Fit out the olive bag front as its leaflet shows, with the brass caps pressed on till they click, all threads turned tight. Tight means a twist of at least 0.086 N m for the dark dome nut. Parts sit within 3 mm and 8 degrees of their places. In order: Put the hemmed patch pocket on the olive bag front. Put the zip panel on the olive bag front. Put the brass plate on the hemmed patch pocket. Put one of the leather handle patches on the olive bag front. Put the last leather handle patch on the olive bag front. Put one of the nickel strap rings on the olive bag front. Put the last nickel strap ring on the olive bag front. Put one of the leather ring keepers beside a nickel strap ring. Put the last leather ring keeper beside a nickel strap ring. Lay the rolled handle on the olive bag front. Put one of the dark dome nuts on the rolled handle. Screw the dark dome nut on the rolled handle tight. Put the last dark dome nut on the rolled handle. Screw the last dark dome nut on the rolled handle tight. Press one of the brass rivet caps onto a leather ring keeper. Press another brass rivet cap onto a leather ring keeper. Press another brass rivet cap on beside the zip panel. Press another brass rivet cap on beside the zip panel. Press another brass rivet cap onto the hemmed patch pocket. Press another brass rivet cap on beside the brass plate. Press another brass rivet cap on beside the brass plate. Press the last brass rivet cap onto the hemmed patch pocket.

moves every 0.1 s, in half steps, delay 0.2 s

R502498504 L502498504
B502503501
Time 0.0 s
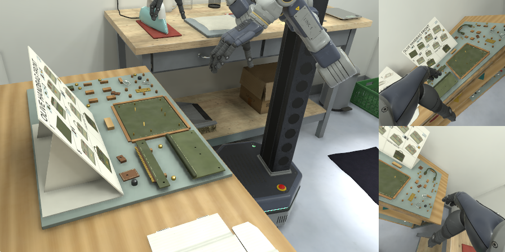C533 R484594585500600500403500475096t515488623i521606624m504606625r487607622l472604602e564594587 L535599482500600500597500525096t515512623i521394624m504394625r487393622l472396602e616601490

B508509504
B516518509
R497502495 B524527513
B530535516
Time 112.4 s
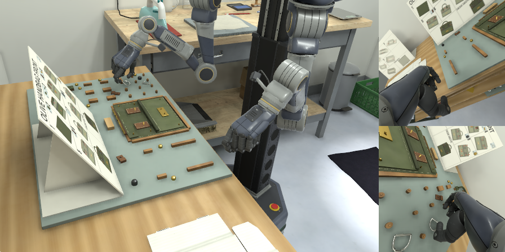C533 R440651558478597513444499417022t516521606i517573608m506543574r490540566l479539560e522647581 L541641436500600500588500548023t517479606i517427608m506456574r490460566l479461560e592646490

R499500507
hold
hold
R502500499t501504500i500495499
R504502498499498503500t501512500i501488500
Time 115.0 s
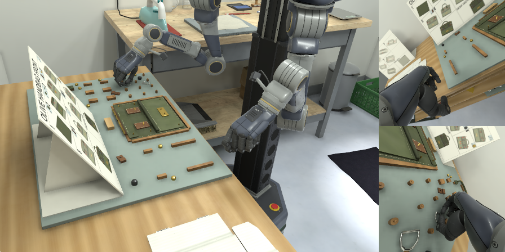C533 R440657560473596512440493420000t517538606i519556608m506543574r490540566l479539560e532644597 L541641435500600500588500548023t517479606i517427608m506456574r490460566l479461560e592645490

Rt500503500
Rt500504500i500498499
Rt500504500
Rt501501499i501496498r500500499
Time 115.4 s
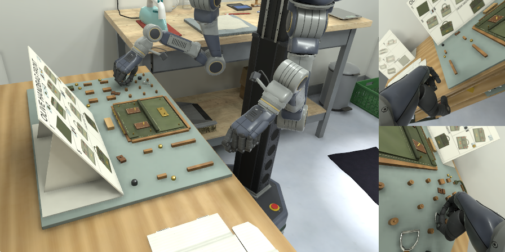C533 R440657560473596512440493420000t517539606i519552609m506543574r490540566l479539560e532644597 L541641435500600500588500548023t517479606i517427608m506456574r490460566l479461560e592645490

Rt501503497i501494496m500500497r500500497l500500498
Rt501505496i502492495l501500497
Rm500500497r500500497
R504500498i501494496m500500497r500500497l501501497
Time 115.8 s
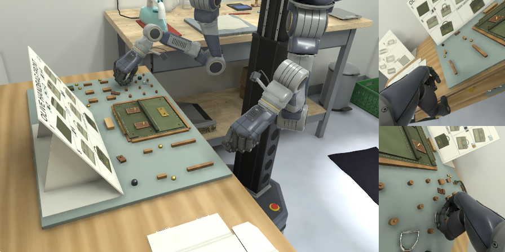C533 R440657560473596512440493420000t518539607i519552608m506543573r490540565l479539559e532644597 L541641435500600500588500548023t517479606i517427608m506456574r490460566l479461560e592645490

R506500493m500500497r500500497
R507498486t500504499i499496498m500500497r500500497l500500498
R505498478t501504498i501495497m500500497r500500497l500500498
R500498476t501505498i501494497m500500497r500501497l500500498
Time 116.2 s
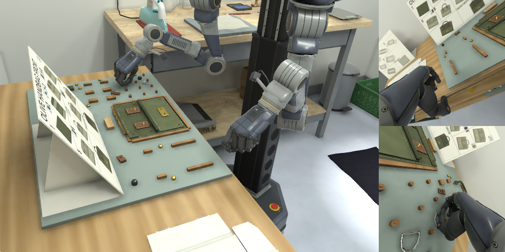C533 R441657559473596512440493420000t517540606i520551608m506543570r490540562l479540556e532644598 L541641435500600500588500548023t517479606i517427608m506456574r490460566l479461560e592645490

R500500480t501506497i501494496m500500497l500501498
R499500489t501506497m500501497r500501498l500501498
Rr500501498
Rt501504498i501496497m500501498l500501498
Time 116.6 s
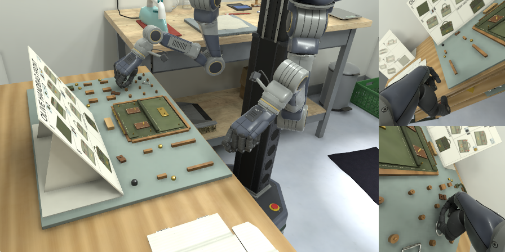C533 R441657554473596512440493420000t517540606i519551608m506543566r490540559l479540553e531644597 L541641435500600500588500548023t517479606i517427608m506456574r490460566l479461560e592645490

Rt501502499i501498498m500501500r499502499l500501500
Rm500500502r499501501l500500501
Rt500501499i500499499r500500502
Rt500499500i499502500m500499505r500499504l500500503
Rt500496500i499506500m500500506l500499504
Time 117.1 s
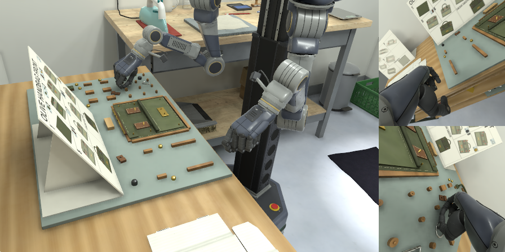C533 R441657553473596512440493420000t517540606i520551608m506545564r490542557l478542552e531645596 L541641435500600500588500548023t517479606i517427608m506456574r490460566l479461560e592645490

Ri499506500m500500504r500499507l501498506
Rm500500502l501498505
Rm500500502r500499505
hold
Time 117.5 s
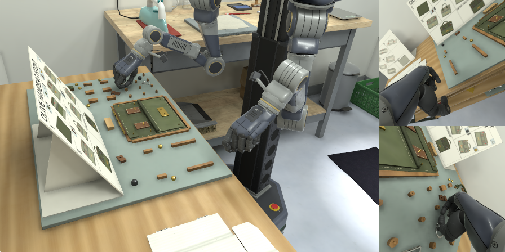C533 R441657553473596512440493420000t517537606i519556608m506544570r490541561l478540556e531645596 L541641435500600500588500548023t517479606i517427608m506456574r490460566l479461560e592645490

Rm500500502
Rm500500502
hold
Rm500500502
R503496501t500492501i499509500
R503492501t499487501i498515500
R501488502t499487501
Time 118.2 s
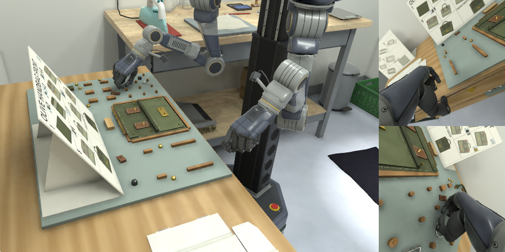C533 R441657553473596512440493420000t517536606i518558608m507544573r490540566l479539559e531645596 L541641435500600500588500548023t517479606i517427608m506456574r490460566l479461560e592645490

R501482502i499507500
R502478508498500496500t500496500
R499480518495500489500
R501488530490498478500
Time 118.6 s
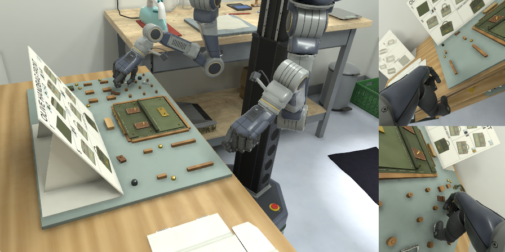C533 R441655553473596512440493420020t516523607i517572608m507544574r490540566l479539559e530645595 L541641435500600500588500548023t517479606i517427608m506456574r490460566l479461560e592645490

R502496543488498468500
R502498543488498468500
R503498534489498476500
R503498521493498485500
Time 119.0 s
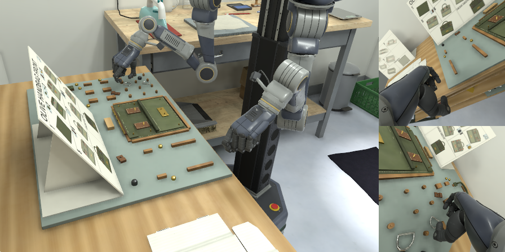C533 R442652560488599505440497420022t517521607i517572608m507544574r490540566l479539559e522647579 L541641435500600500588500548023t517479606i517427608m506456574r490460566l479461560e592645490

R502500510
R502500504
hold
hold
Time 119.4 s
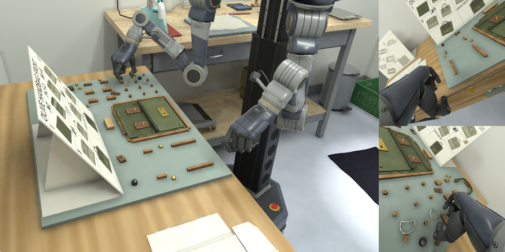C533 R442652564500600499441499419022t517521607i517572608m507544574r490540566l479539559e512646569 L541641435500600500588500548023t517479606i517427608m506456574r490460566l479461560e592645491

R504504498
R506510495498502501500
R507516492
R508520494499500503500
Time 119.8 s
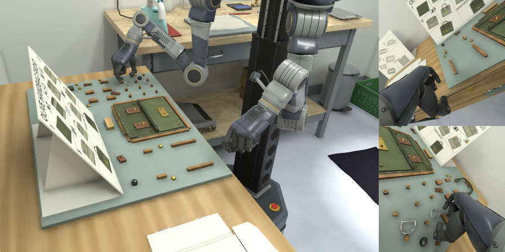C533 R442653564500600499441499420022t517521607i517572608m507544574r490540566l479539559e513646570 L541641435500600500588500548023t517479606i517427608m506456574r490460566l479461560e592645491

R507520497
R504518498498500501500
R502512499
R501508502
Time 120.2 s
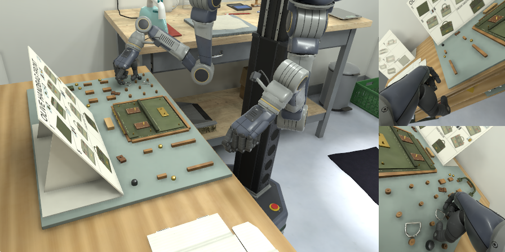C533 R444657562499600499440498420022t517521607i517572608m507544574r490540566l479539559e520647577 L541641436500600500588500548023t517479606i517427608m506456574r490460566l479461560e592645491

R501504502
hold
hold
Rt501505500i501495500
hold
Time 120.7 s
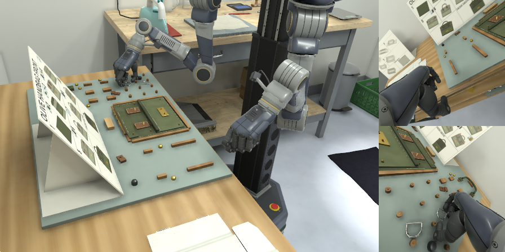C533 R444658562499600498440498420022t517521606i517572608m507544574r490540566l479539559e522647579 L541641435500600500588500548023t517479606i517427608m506456574r490460566l479461560e592645491

Ri501495500
Rt500503500i500495500
Ri500495500
Rt500502500i500495500
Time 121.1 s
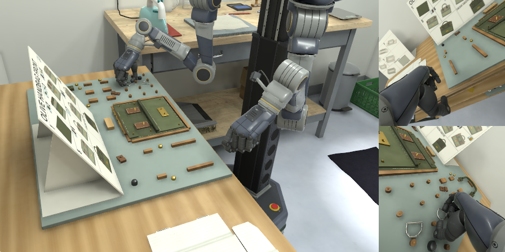C533 R444658562499600498440498420016t517524606i518567608m507544574r490540566l479539559e522647579 L541641436500600500588500548023t517479606i517427608m506456574r490460566l479461560e592645491

Rt500503500i500495500
Rt500502500i500499500
Rt500503499i500497499m500500499r500500499
Rt500505498i501494497m500500497r500500497l500500498
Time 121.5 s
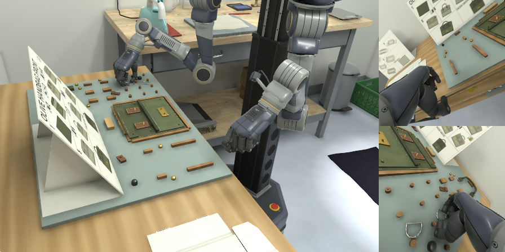C533 R444658562498600498440498420013t517526607i518563608m507544574r490540566l479539559e522647579 L541641435500600500588500548023t517479606i517427608m506456574r490460566l479461560e592645490

Rt501507497i502492496l501500497
Rm500500497r500500497
Rt500506497m500500497r500500497l501501497
Rm500500497r500500497
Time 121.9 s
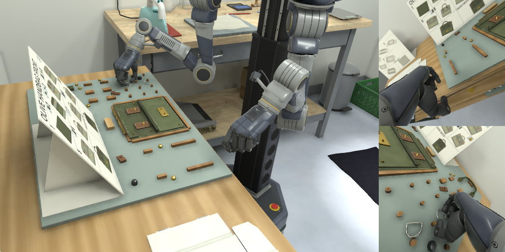C533 R444658562498600498440498420012t518527607i518564608m507544571r490540563l479539557e522647579 L541641435500600500588500548023t517479606i517427608m506456574r490460566l479461560e592645490

hold
Rm500500497r500500497l500500498
hold
R501500502
R501496502m500500497r500501498l500501498
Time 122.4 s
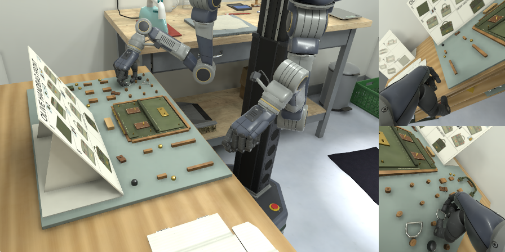C533 R444658562498600498440498420012t518527607i518564608m507544567r490540560l479540554e522647579 L541641435500600500588500548023t517479606i517427608m506456574r490460566l479461560e592645490

R503488501
R503478501
R503476497500492500500m500501498r500501499l500501499
R508480488500478500500
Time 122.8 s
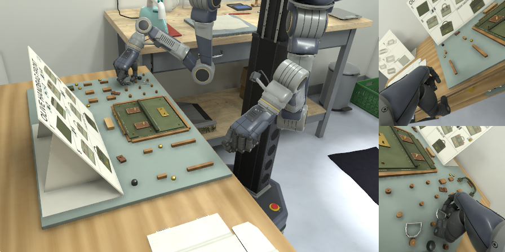C533 R444657562499600498440498420012t518527607i518564608m507544564r490541557l478541552e521647578 L541641435500600500588500548023t517479606i517427608m506456574r490460566l479461560e592646490

R512488479500462500500
R517496470502448499500r499501499
R515498471502450499500e463494477
R510498480502462499500e475500514
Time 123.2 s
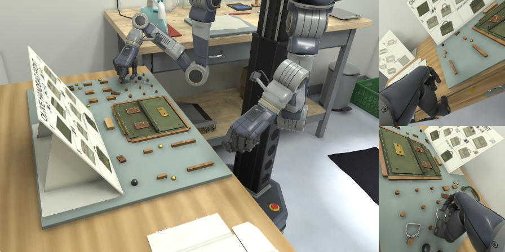C533 R446653559499600498459498409012t518527607i518564608m507545563r490541557l478542551e514646571 L541641435500600500588500548023t517479606i517427608m506456574r490460566l479461560e592645490

R508500485500472500500e486504542
R510502489499476498500e491504546
R509500487499476498500e489502543
R510500484500474500500e486500542
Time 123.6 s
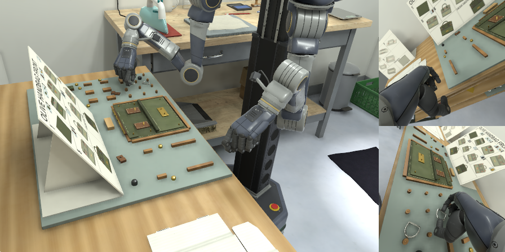C533 R448653554499600499486499401012t518527607i518564608m507545562r490542556l478542551e509646573 L541641435500600500588500548023t517479606i517427608m506456574r490460566l479461560e592646490

R509500482500472500500e483498543
R510500484500470500500e479496541
R512500483500470500500e477494537
R514502483500468500500e476494533
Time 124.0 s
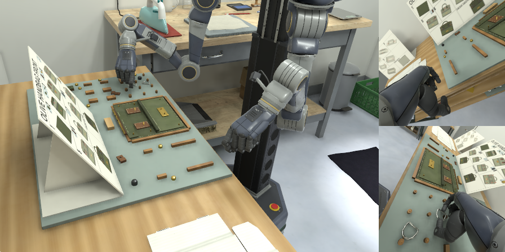C533 R450653550500600500507500400012t518527607i518564608m507545562r490542556l478542551e506646582 L541641435500600500588500548023t517479606i517427608m506456574r490460566l479461560e592646490

R513506481500464500500e472492531
R513510481500464500500e473490523
R509510487500476500500
R504506494500490500500
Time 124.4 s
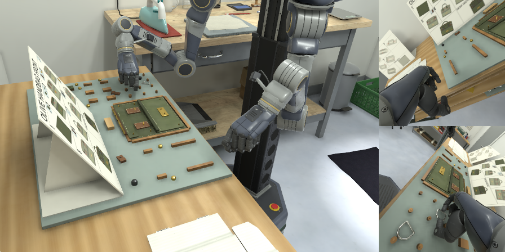C533 R453655546500600500533500406012t518527607i518564608m507545562r490542556l478542551e500645590 L541641435500600500588500548023t517479606i517427608m506456574r490460566l479461560e592646490

R504502498500496500500
hold
hold
hold
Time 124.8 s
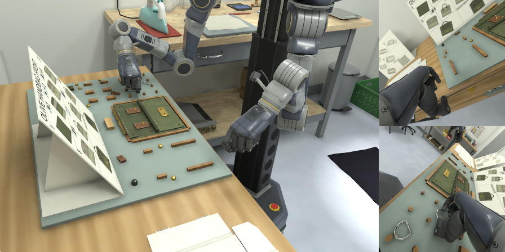C533 R453656545500600501541501409012t518527607i518564608m507545562r490542556l478542551e498644591 L541641435500600500588500548023t517479606i517427608m506456574r490460566l479461560e592646490

R500502500
R500504500
R502506499
R502508499
R501508502
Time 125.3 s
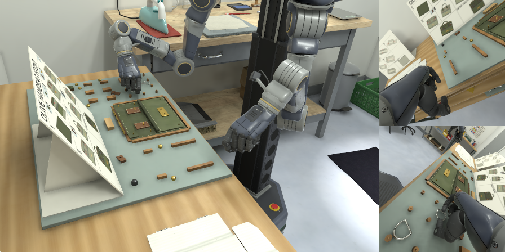C533 R453656544500600501541500409012t518527607i518564608m507545562r490542556l478542551e498644591 L541641436500600500588500548023t517479606i517427608m506456574r490460566l479461560e592646490

R501506502
hold
Rt498505497r500501500
hold
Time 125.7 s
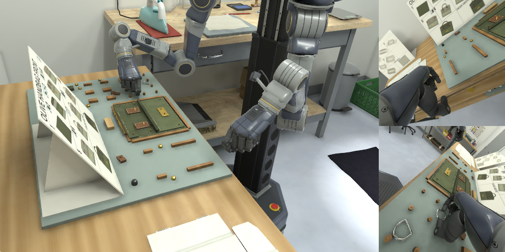C533 R453658544500600501541500409012t518527607i518564608m507545562r490542556l478542551e499644591 L541641435500600500588500548023t517479606i517427608m506456574r490460566l479461560e592646490

hold
Rt499504498i501494497
Rt500501500i500498500
Rt500499500i500501500
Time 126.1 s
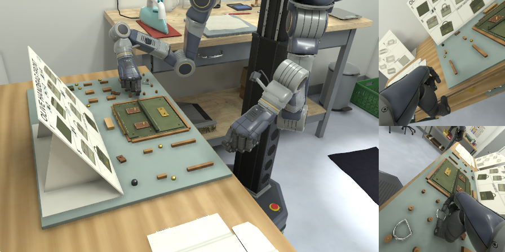C533 R453658544500600501541500409012t518527607i518564608m507545562r490543556l478542551e499644591 L541641436500600500588500548023t517479606i517427608m506456574r490460566l479461560e592646490

Rt500497500i500503500
Rt500495501i500504500
Rt500497500
Ri499503500
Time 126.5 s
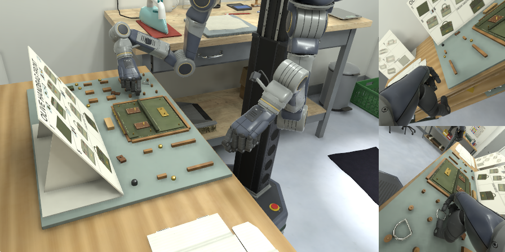C533 R453658544500600501541500409015t518526607i518566608m507545562r490543556l478542551e499644591 L541641435500600500588500548023t517479606i517427608m506456574r490460566l479461560e592646490

Ri499503500
hold
hold
Ri500501501
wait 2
R503496501t499495500i499508501m500499503r500498502l500499502
R503490501i499509500m500499506r500498504l500499503
R500482500500502500500t499496499i499506499r500497504l501498506
